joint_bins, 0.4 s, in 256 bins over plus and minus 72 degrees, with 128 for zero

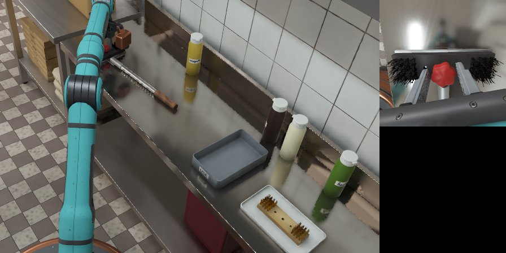R joints -70 39 54 0 87 124, 387 906 47, 0 0 -100, 80 59 0, 47. Camera 39 -733 1210, 32 64 -70, 93 -36 10

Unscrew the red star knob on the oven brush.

128 128 128 128 128 157 17
